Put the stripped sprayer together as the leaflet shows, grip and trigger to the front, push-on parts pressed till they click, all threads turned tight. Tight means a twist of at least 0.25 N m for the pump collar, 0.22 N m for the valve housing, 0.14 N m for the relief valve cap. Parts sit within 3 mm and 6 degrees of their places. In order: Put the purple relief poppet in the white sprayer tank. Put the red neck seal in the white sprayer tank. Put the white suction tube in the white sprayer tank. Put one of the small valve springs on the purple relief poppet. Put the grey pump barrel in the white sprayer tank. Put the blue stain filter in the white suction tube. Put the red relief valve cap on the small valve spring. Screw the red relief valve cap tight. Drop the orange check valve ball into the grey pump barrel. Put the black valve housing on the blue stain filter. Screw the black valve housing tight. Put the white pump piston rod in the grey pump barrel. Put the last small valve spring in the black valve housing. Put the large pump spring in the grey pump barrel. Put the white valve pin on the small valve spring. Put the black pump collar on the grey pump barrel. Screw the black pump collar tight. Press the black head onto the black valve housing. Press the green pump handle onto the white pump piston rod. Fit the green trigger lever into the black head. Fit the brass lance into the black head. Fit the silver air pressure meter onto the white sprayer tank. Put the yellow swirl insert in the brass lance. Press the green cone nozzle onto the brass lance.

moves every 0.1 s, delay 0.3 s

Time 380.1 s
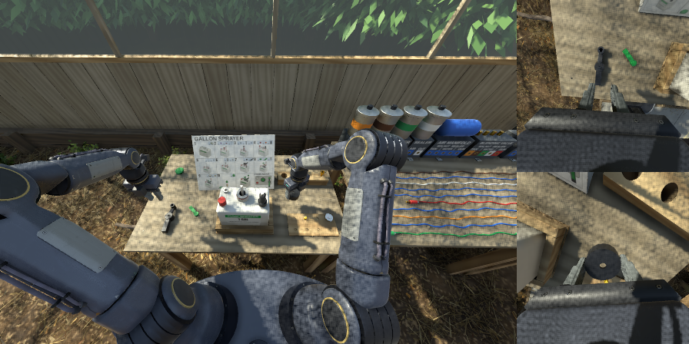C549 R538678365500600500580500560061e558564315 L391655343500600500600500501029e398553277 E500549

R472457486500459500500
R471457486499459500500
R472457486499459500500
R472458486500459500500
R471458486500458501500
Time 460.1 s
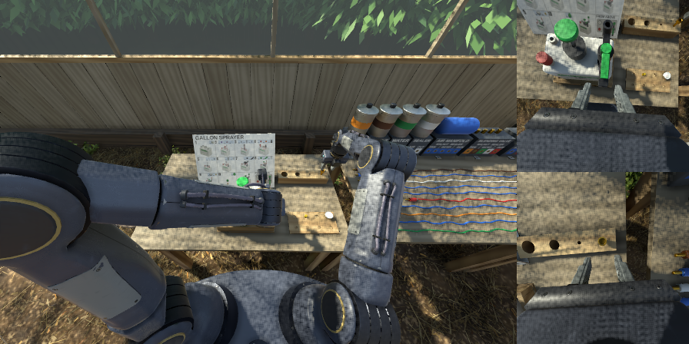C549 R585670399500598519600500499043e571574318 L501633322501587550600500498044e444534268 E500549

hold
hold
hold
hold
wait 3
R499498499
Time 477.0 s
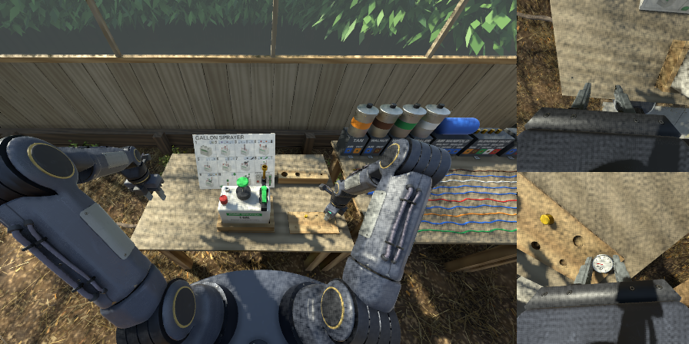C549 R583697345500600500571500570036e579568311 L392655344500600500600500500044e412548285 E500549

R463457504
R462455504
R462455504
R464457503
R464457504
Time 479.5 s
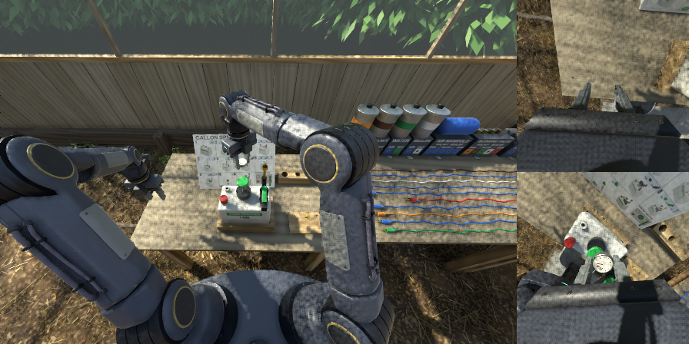C549 R479620358501600500572499570036e528549296 L392655344500600500600500500044e412548285 E500549

R475547503
R481542502
R486532501
R492519500
R497507500
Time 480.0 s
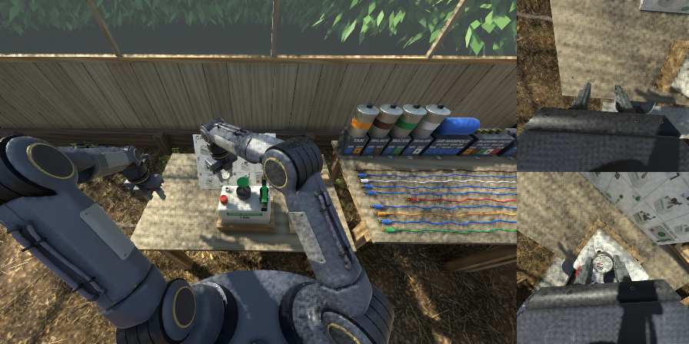C549 R462644360501600500572499570036e513562304 L392655344500600500600500500044e412548285 E500549

hold
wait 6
R502499499
hold
hold
hold
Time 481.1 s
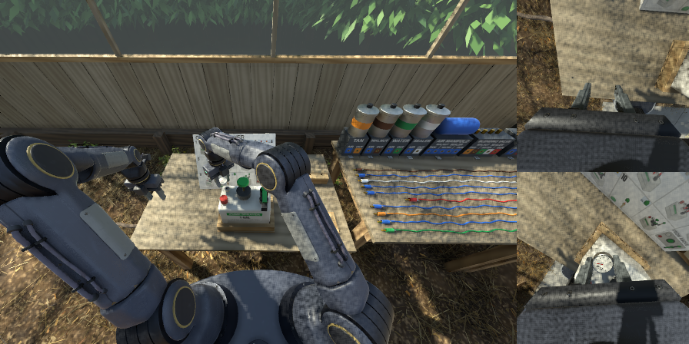C549 R459651361501600500572499570036e509568307 L392655344500600500600500500044e412548285 E500549

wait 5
R505500495
R509501491
R511501490
R510502490
R507502493499500500500
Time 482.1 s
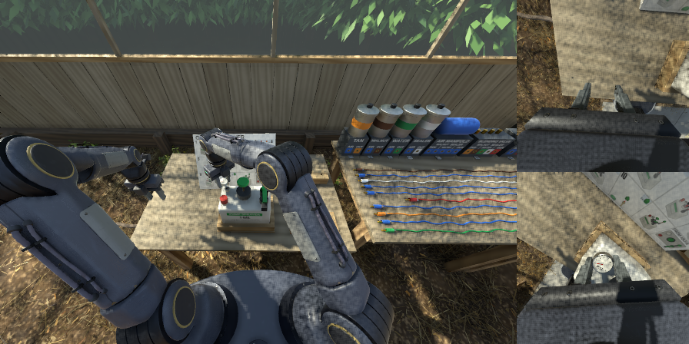C549 R460651360501600500572499570036e510567306 L392655344500600500600500500044e412548285 E500549

R503502497
R501503499
R501504499
R501503499
hold
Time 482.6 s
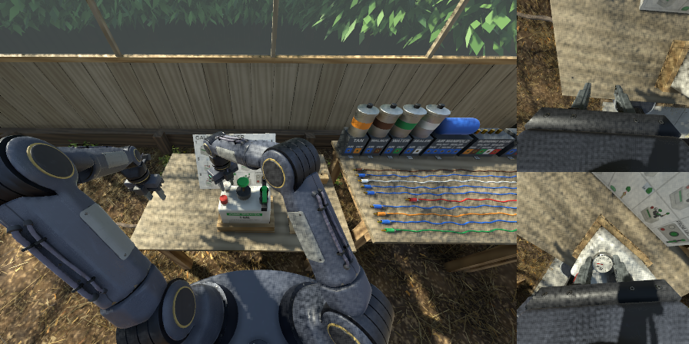C549 R463653357501600499572500570036e513563305 L392655344500600500600500500044e412548285 E500549

hold
hold
R501503499
R501507499
R501510499
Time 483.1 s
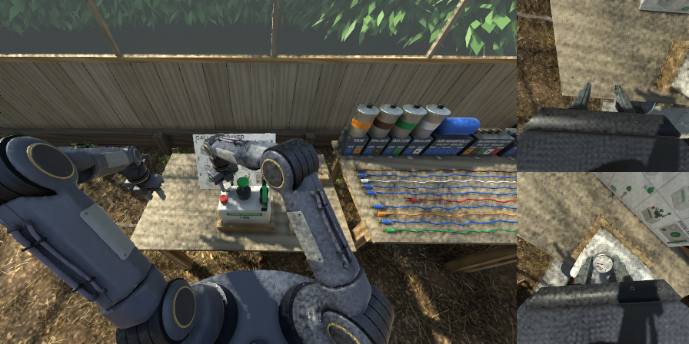C549 R463654357501600499572500570036e512564305 L392655344500600500600500500044e412548285 E500549

R501514499
hold
hold
R502509499
R502504499
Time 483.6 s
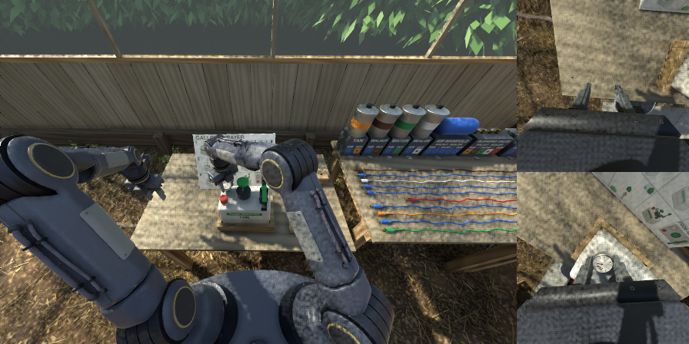C549 R462655358500600500572500570036e512565306 L392655344500600501600500500044e412548286 E500549

R502500499
R502496499
R502495498
R501495498500500500500
hold
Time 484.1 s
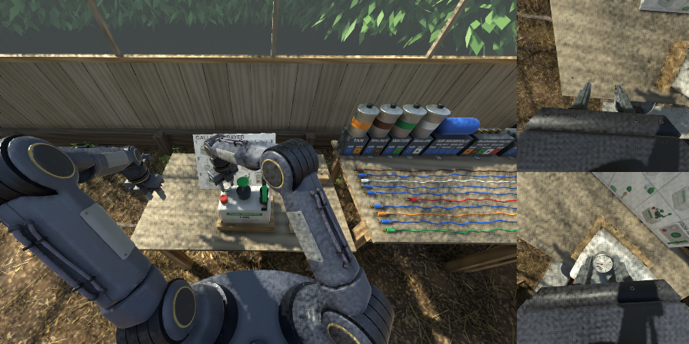C549 R463654357501600499572500570036e512564306 L392655344501600500600499500044e412548285 E500549

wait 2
R501498499
R501500499500500500512
hold
R501500499
hold
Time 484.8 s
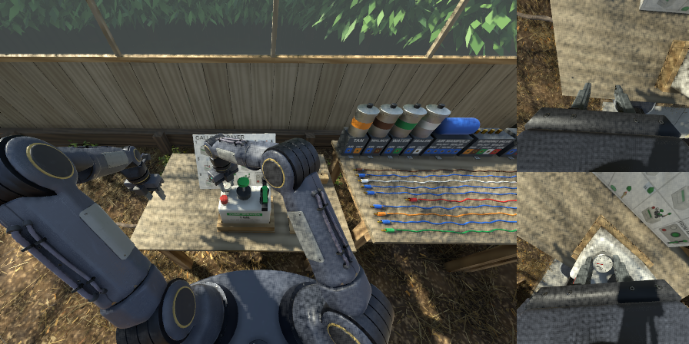C549 R463654357501600499572500570036e513564305 L392655344500600500600500500044e412548285 E500549

hold
hold
R503483499500501500488
R506464498500502500500
R512451497500503500500
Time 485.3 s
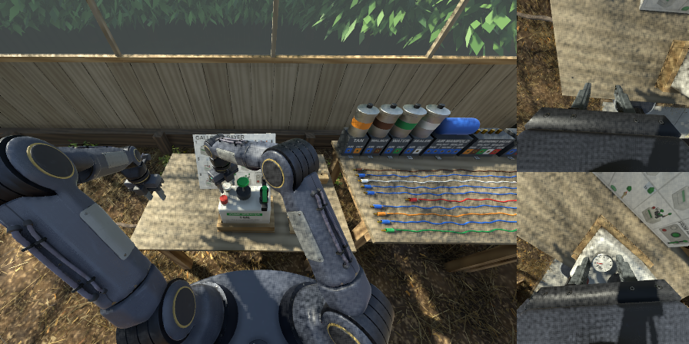C549 R463654357501600499572500570048e512564305 L392655344500600500600500500044e412548285 E500549

R519449496500503500500
R526450496500505500500
R532452495500508500500
R538457494500510500500
R543461493500510500500
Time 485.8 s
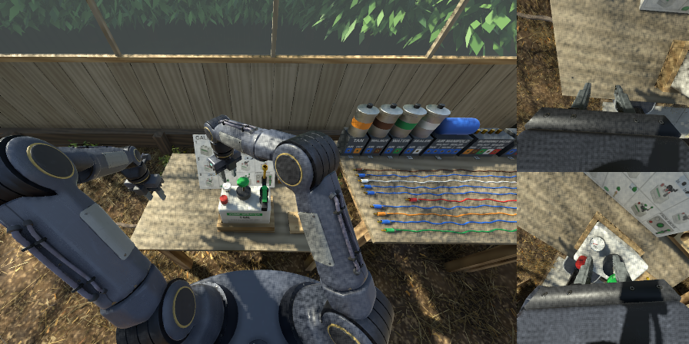C549 R469634356500600499575500566036e518556301 L392655344500600500600500500044e412548285 E500549

R548470493500511500500
R552478493500512499500
R555488492500513499500e528485480
R554499491500513500500
R553513492500513500500
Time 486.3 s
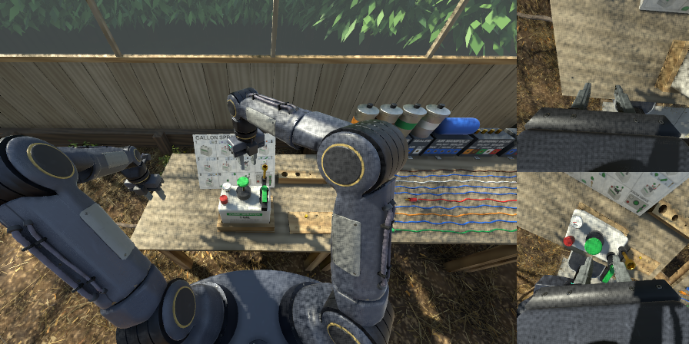C549 R490614354500600500586500551036e533544291 L392655344501600500600499500044e412548285 E500549

R548526493500511500500
R542537494500510500500
R536543494500508500500
R531547495500507499500
R529547495500507499500
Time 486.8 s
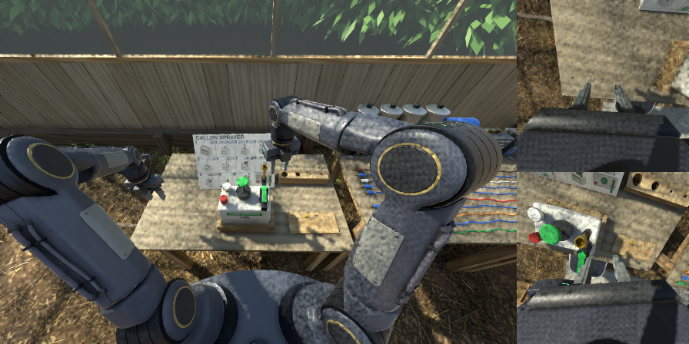C549 R517620350500600500595500531036e548539283 L392655344501600500600499500044e412548285 E500549

R529549495500507500500
R527548495500507500500
R527550495500507500500
R526549496501507500500
R527549496501507500500
